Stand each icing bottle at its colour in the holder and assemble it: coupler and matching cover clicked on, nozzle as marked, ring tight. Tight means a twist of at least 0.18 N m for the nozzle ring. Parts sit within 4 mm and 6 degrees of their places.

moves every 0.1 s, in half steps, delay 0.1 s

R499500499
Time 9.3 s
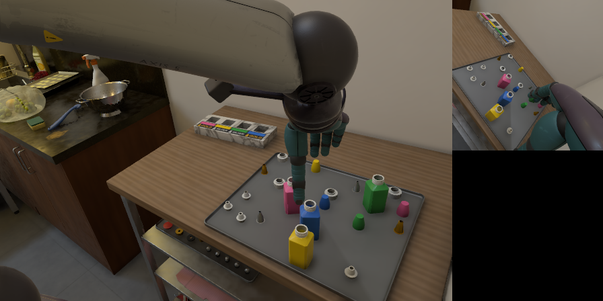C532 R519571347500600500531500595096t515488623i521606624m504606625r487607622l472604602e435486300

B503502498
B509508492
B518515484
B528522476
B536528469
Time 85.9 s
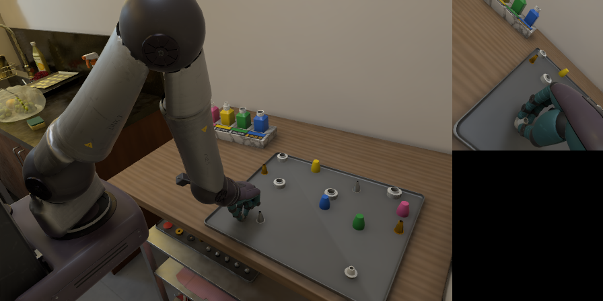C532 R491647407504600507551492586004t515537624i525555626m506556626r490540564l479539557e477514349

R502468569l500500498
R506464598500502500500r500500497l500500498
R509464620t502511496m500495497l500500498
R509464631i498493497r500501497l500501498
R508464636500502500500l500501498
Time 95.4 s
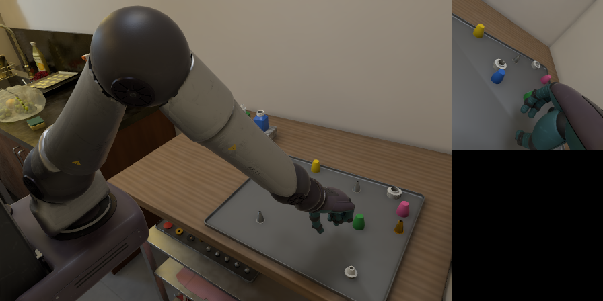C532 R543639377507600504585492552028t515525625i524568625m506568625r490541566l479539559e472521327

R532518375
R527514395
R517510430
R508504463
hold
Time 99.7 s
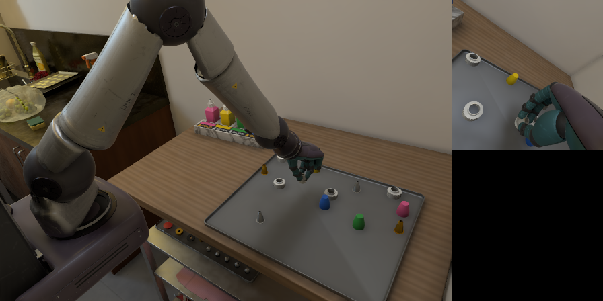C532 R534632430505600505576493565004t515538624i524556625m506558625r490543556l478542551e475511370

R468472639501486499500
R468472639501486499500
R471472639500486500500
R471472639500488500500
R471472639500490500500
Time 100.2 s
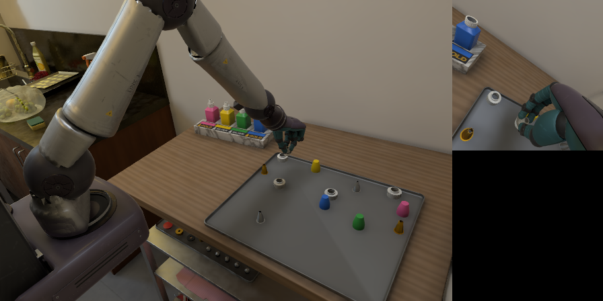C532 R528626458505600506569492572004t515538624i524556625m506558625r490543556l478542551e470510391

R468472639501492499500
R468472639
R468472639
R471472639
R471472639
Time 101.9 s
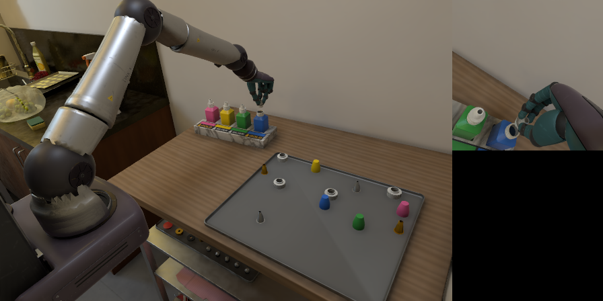C532 R516615517505600506567492574004t515538624i524556625m506558625r490543556l478542551e447524431

R501498496
R503498491
hold
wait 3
R494506497494500494500
R489514494490500490500
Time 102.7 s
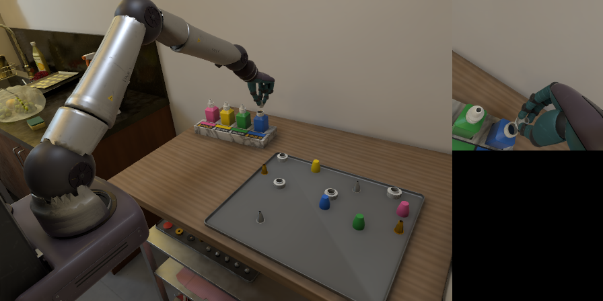C532 R517615517506600506567492574004t515538624i524556625m506558625r490543556l478542551e447524431

R489518494490500487500
R493520496493500490500
R499518496
R500518497
R500514497t501510496i499497499m500493496
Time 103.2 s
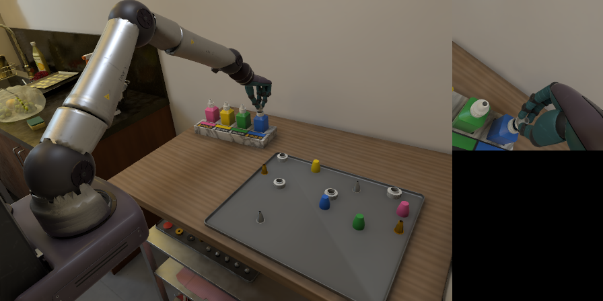C532 R515619516512599501566492575004t515538624i524556625m506558625r490543556l478542551e443526435

R500512497
R500508497
hold
hold
hold
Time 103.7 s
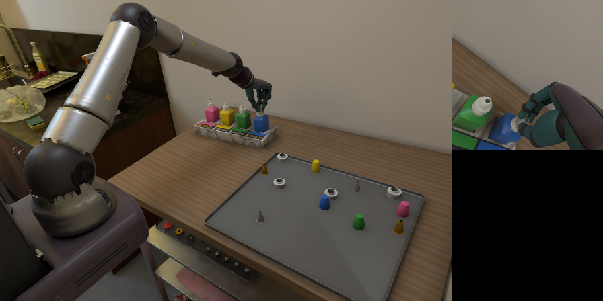C532 R515622516512599501566492575004t515538624i524556625m506558625r490543556l478542551e443527436

Rt501513496i499495498m499492496
R500502497t502519493i498492497m499489495
R500508497t502520492
R500512497m500488494
R500516497
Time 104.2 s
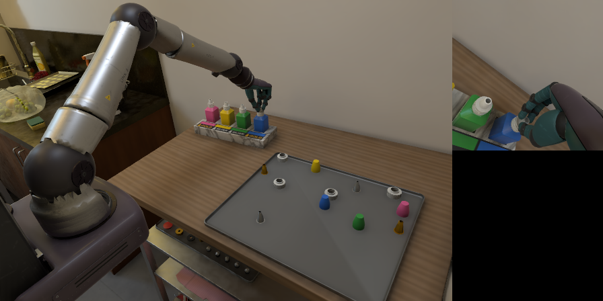C532 R516622516512599501566491575003t515538624i524555625m506558625r490543556l478542551e443528436

R500522497
R500526497
R499530496
R500498497500500500500t502520492i498492497m499490496
R500498497499500501500
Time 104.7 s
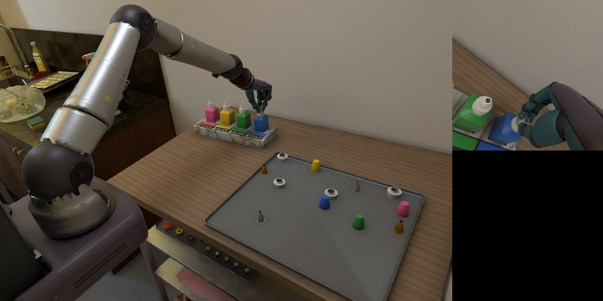C532 R516622516513599502566490574004t515538624i524555625m507558625r490543556l478542551e443528436

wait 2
R499500496
hold
R499500496t501513496i498494498m499493497
Rt500503499i500499499m500498499
R499498496t500498500i500501500m500502500
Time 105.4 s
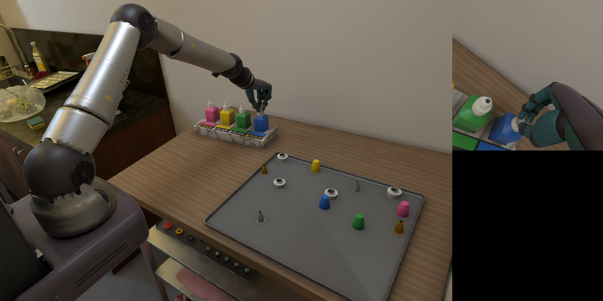C532 R516622516512599501566491574003t515538624i524555625m506558625r490543556l478542551e443528436

R499496496t500497500i500504500m501504500
R500488494t500493500i500507500m500507500r500500501l500500501
R500464489t500488500i501512500m500511500r500499502l501498503
R500452472501500501500t500491500i500510500m500507500r500498506l501498505
R498468436501498504500i499506501m500503500r500499504l500499503
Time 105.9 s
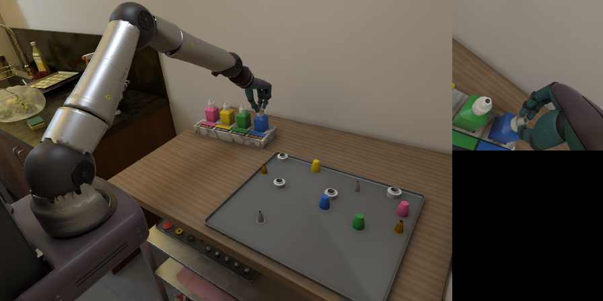C532 R515619516512599501566491575023t515528624i525565625m507568625r490542558l478540553e442525434

R496498404i499501501l500500502
R494528383501498504500r500500502l500500502
R493544376503498506500
R493554373503498506500
R493556373503498506500r500500502l500500502
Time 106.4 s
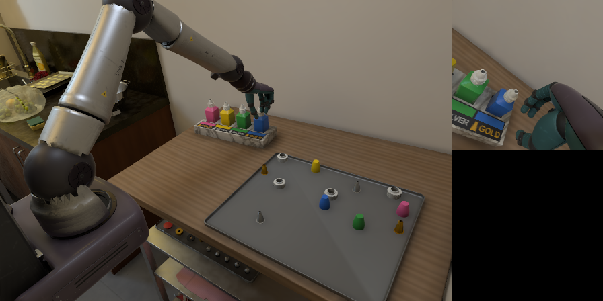C532 R514621496509600502566492575028t515526624i524568626m507569625r490541563l478540557e449514421

R491558374503496506500
R493558376502496507500r500500502
R493558376l501500501
R493556381503498506500r500499501
R491550394501498504500r500499501
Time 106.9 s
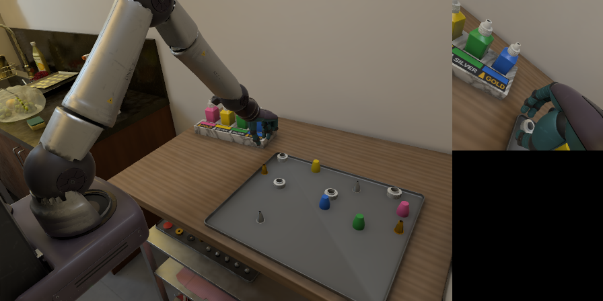C532 R513633471506600504564494576028t515526624i524568626m507569625r490541565l479540559e464512405

R493538415
R494524446
hold
hold
hold
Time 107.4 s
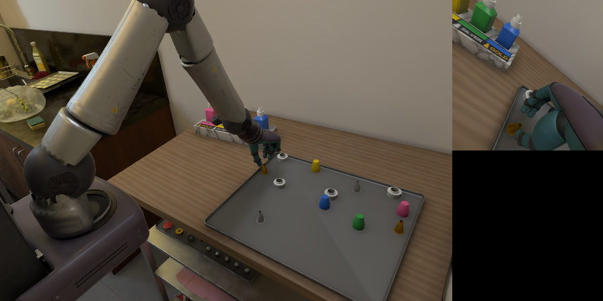C532 R512640458504600504564494577028t515526624i524568626m507569625r490540566l479540559e470513397

hold
R500498497
Rt500501501i500496500m500498500
R501510499t500504501i500494500m500495500
R503526500501500501500t500504500i500494500m500495500
R503538500t500506500i500494500m500495500
R501542499t500506500i500494500m500495500
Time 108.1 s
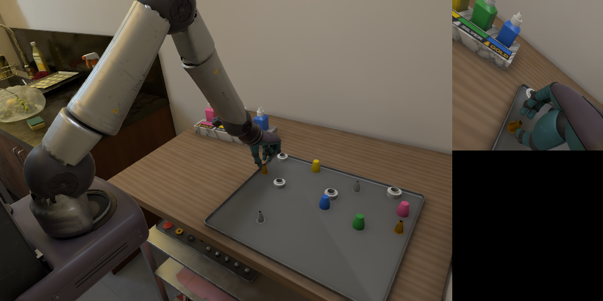C532 R512642458504600504564494577019t515529625i524562626m507564625r490540566l479540559e472516398

R500534500t500505500i500493500m500495500
R499524499t500505500i500493500m500495500
Rt500502500i500493500m500495500
Rt500502499i500497499m500499500
Rt501507498i499496498m500498499r500500499
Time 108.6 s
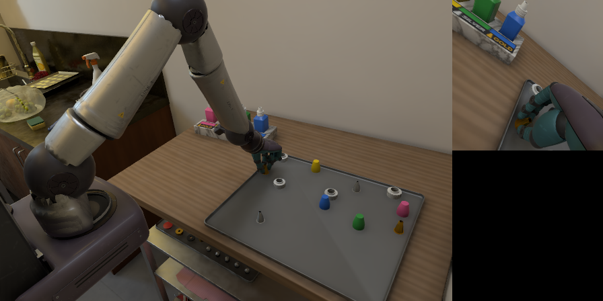C532 R513648458503600505564494577008t515533625i525555627m507558626r490540566l479540559e475519399

Rt501512496i498495497m499496497r500500497l500500497
Rt502515495i499496497m499495497
Rr500500497
Rt502513496i499496497r500500497l501500498
R494490509t502511497l501501498
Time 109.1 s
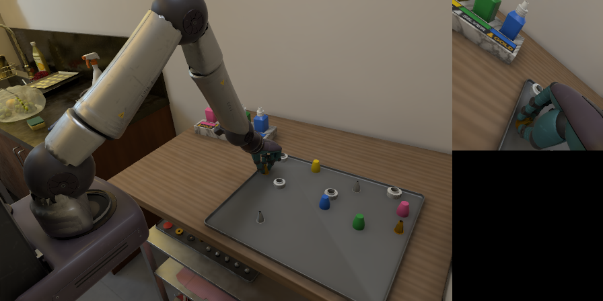C532 R513648458503600505564494577006t515536624i525554626m506559625r491540562l479540556e475519399

R486476526t501507498i498496498m500495498r500500497l501501498
R472462554500498500500i498496499r500500497l500500498
R459452580500494500500l500500498
R448450603500492500500t501508498r499501498l500500498
R444448615500490500500
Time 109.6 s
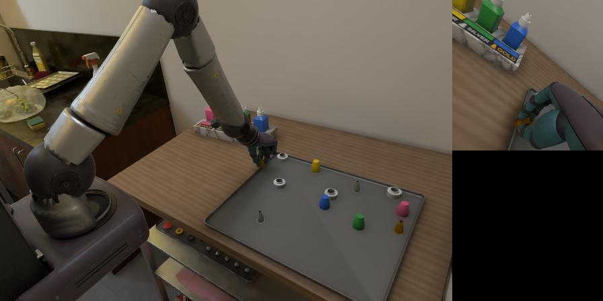C532 R508642467503600505563494578006t515535624i524554626m506559625r491540559l479540553e467515406

R439450620500488500500
R439448622501488499500r500501499l500501499
R438448621501488499500
R438448621501488499500
R438448621500488500500r500502499
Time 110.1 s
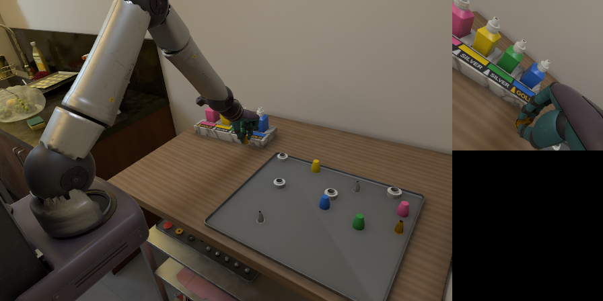C532 R497633492503600505556494582006t515535624i524554626m506559625r490541557l478541552e451513419

R438450621500488500500
R438450621500488500500
R439450620501488499500
R441448621501488499500
R439448620501488499500
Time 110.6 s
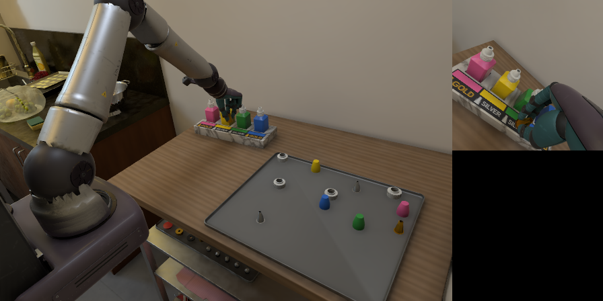C532 R484623517503600505549494587006t515535624i524554626m506559625r490543556l478541551e438517430

R439450620500488500500
R439452620500490500500
R445466611501492499500
R452482595501494499500
R466496564
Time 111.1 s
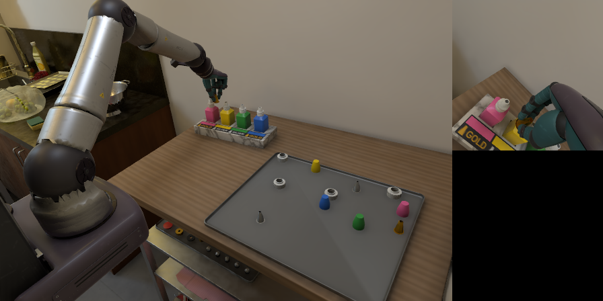C532 R473614541503600505543494590006t515535624i524554626m506559625r490543556l478541551e430527440

hold
R492498511
hold
R501498499501500501500t500508498
R500498497
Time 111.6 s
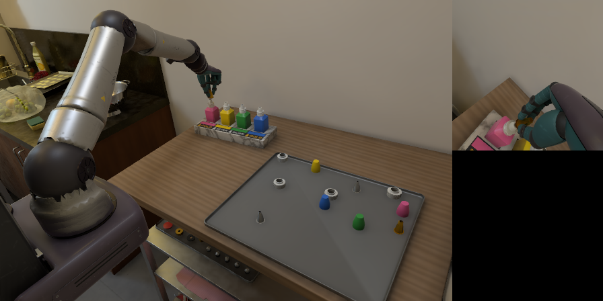C532 R469614547503600505542494591006t515535624i524554626m506559625r490543556l478541551e429530442

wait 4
R500496497
hold
hold
hold
R499506499499500501500
R494516500499500504500
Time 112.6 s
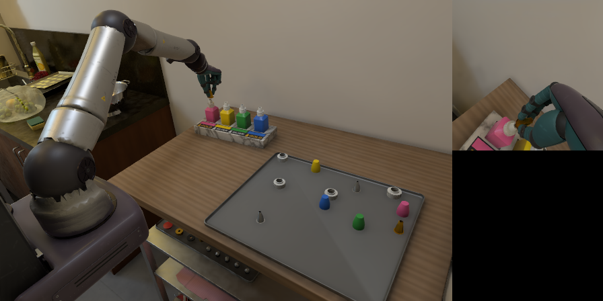C532 R469614547502600506542494591006t514535625i524554626m506559625r490543556l478541551e429530442

R494524500
R496528499499500504500
R497524497
R500520497
R500510497
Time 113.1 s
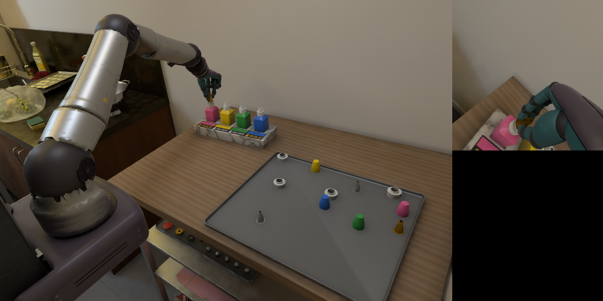C532 R468619548500600504542496591006t514535625i524554626m506559625r490543556l478541551e430533443

hold
hold
hold
hold
R501498496t500506498i499497499m500497499
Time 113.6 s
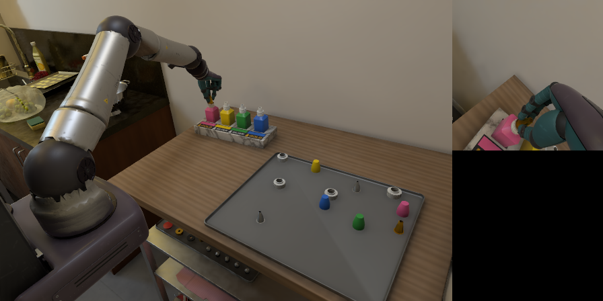C532 R468620548500600504542496591006t514535625i524554626m506559625r490543556l478541551e430534443

R501496496t500502500i500499500m500499500
R501494496t500499500i500501500m500501500
R500488497t500497500i500503500m500503500
R500462494t500495500i500505500m500505500
R503436486t501489500i500514500m500512500r500499502l500499502
R512430453t501493500m500508500r500498506l500498506
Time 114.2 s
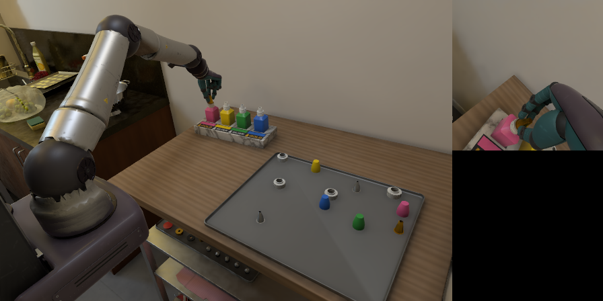C532 R468617548500600504542496591015t514531625i524558626m506563625r490543556l478541551e430531442

R523446413i500508499m500503500r500499505
R529476381500498500500r500499503l500499502
R534500365500494500500r500500502l500500502
R532520358499492499500m501500500
R533528357499488499500r500500502l501499502
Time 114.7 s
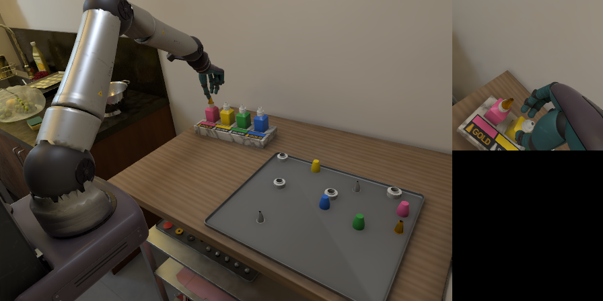C532 R473610529500600505541496591029t515525625i524569625m506568625r490541562l478539557e435514428

R533532357500488500500r500500502l501500502
R533530357500486500500
R532530358500488500500r500500502
R532530358500488500500r500499501
R532530358r500499501
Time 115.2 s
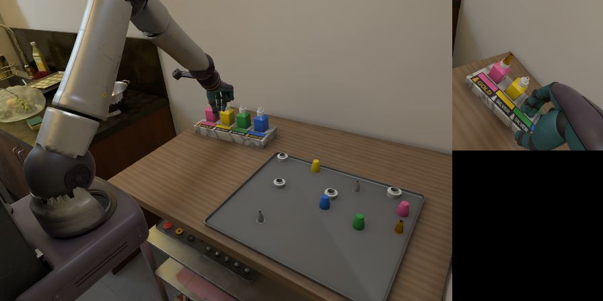C532 R480617501500600505533495594029t515525625i524569625m507568625r490541565l479539560e452506409

R533530360500496500500
R533530360501502499500
R533530360501506499500
R532532358500510500500
R533532360500514500500
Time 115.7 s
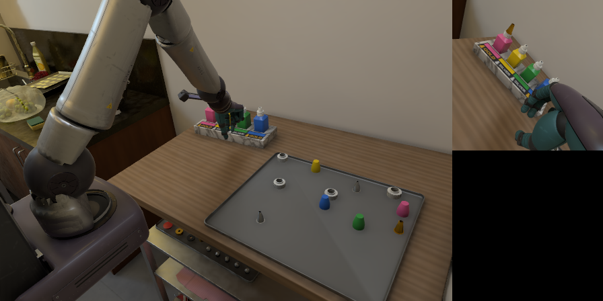C532 R487624473501600505533495594029t515525625i524569625m507568625r490540566l479539560e466505387

R532532358500518500500
R533532360500522500500
R532532358500524500500
R532534358500524500500
R532534358500522500500
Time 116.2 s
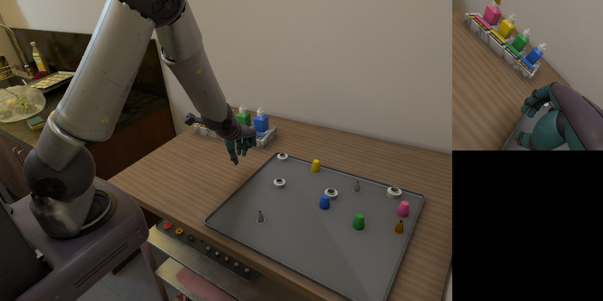C532 R495630444502600505545494589029t515525625i524569625m507568625r490540566l479539560e471507367

R533532360500520500500
R533532360500518500500
R531532362500514500500
R527528375
R524524395
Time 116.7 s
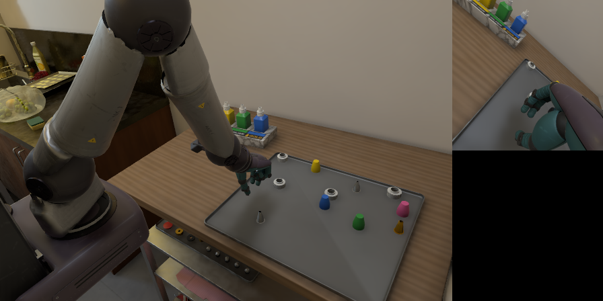C532 R501637416503600505556494583029t515525625i524569625m507568625r490540566l479539560e473513343

R515516430
R508508463
R503502486
hold
hold
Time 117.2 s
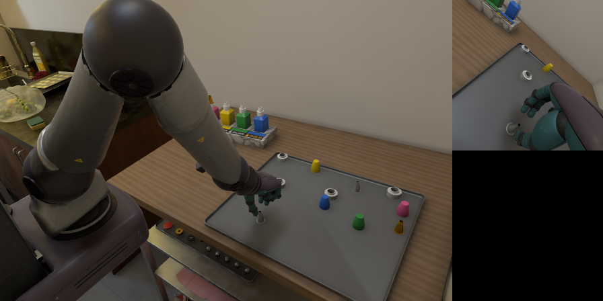C532 R504640405503600505557494582029t515525625i524569625m507568625r490540566l479539560e471516333

hold
hold
hold
R497500503
hold
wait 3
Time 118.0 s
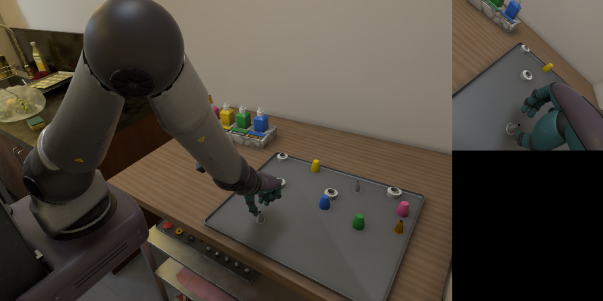C532 R504640405503600505557494582029t515525625i524569625m507568625r490540566l479539560e472516334

R497516500t500506500i500496500m500495500
R497532500e525528497
R497542500t500506500i500496500m500495500
R499542499t500505500i500496500m500495500
R499532499t500505500i500496500m500495500
R497522500t500505500i500495500m500495500
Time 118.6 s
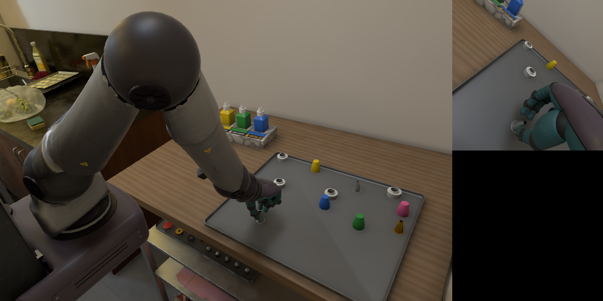C532 R504646405503600505557494582015t515532625i524563625m507561625r490540566l479539560e477522333

Rt500505500i500495500m500494500
Rt500500499i500495500m500499500
Rt500504499i500499500m500498499
Rt500509497i499499499m499497498r500500499l500500499
Rt501513496i499497498m499495497r500500497l500500497
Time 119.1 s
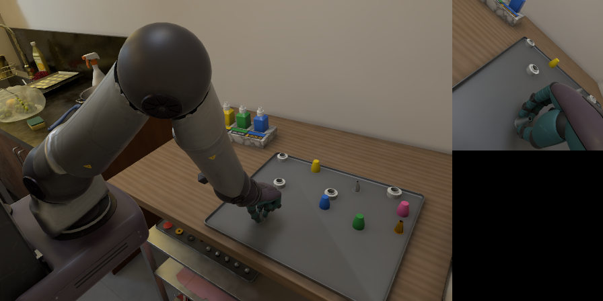C532 R504648405503600505557494582010t515534625i524559626m507558626r490540566l479539560e478523334

R499500499t501513496i499496498m499494497
R499498501t501508498i499497499m500495498r500500497l501500497
R496488516r500500497l501501498
R493474535t500508498l501501498
R488464569500498497500r500500497l500500498
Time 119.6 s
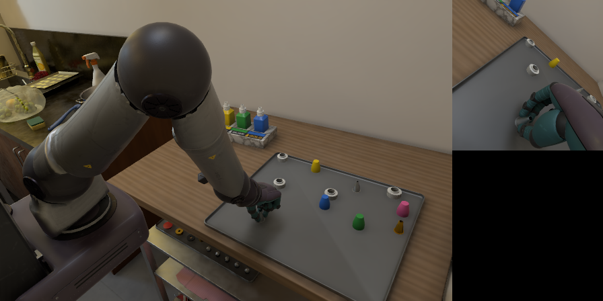C532 R504647406503600505557494582008t516536625i523560625m506558625r491540561l479540555e478522336

R483460601499496499500
R480462623500492500500r500501497l500500498
R479462633500488500500
R478462635500484500500
R476462636501480499500r499501499l500501499
